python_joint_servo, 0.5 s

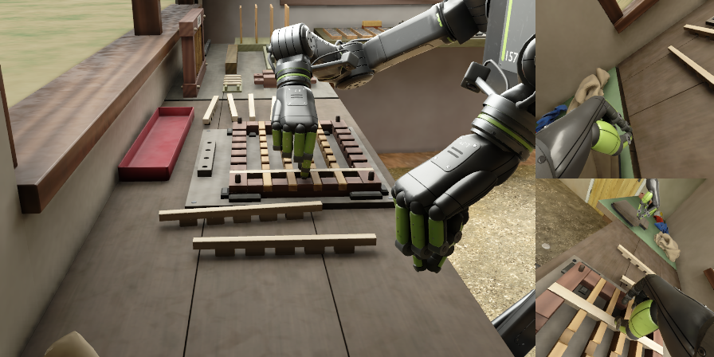R joints 54 35 -53 102 80 -74 -27, 455 -70 39, 1 1 -100, 18 98 1, 13, tips 14 27 124, 15 67 125, 6 44 74, -10 40 66, -21 39 60. L joints 98 84 -102 121 64 -58 45, 442 358 85, -1 -1 -100, -100 -1 1, 0, tips 14 -38 123, 19 -49 125, 6 -44 68, -10 -41 60, -21 -40 55. Torso joints 372. Base. Camera 706 835 378, -19 -91 -36, -98 20 -1
right.servo_j([0.941, 0.616, -0.920, 1.772, 1.396, -1.298, -0.471])
right.gripper.move(0.013)
right.move_thumb(0.014, 0.027, 0.124)
right.move_index(0.015, 0.067, 0.125)
right.move_middle(0.006, 0.044, 0.074)
right.move_ring(-0.010, 0.040, 0.066)
right.move_little(-0.021, 0.039, 0.060)
left.servo_j([1.717, 1.458, -1.785, 2.105, 1.119, -1.014, 0.793])
left.gripper.move(0.000)
left.move_thumb(0.014, -0.038, 0.123)
left.move_index(0.019, -0.049, 0.125)
left.move_middle(0.006, -0.044, 0.068)
left.move_ring(-0.010, -0.041, 0.060)
left.move_little(-0.021, -0.040, 0.055)
torso.move(0.372)
base.move(0.000, 0.000, 0.000)

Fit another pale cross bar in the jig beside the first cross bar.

right.servo_j([1.058, 0.467, -0.938, 1.680, 1.375, -1.354, -0.391])
right.gripper.move(0.020)
right.move_thumb(0.015, 0.023, 0.125)
right.move_index(0.015, 0.071, 0.125)
right.move_little(-0.021, 0.039, 0.059)
left.servo_j([1.718, 1.461, -1.785, 2.105, 1.120, -1.013, 0.791])
left.move_thumb(0.015, -0.042, 0.122)
left.move_index(0.019, -0.051, 0.125)
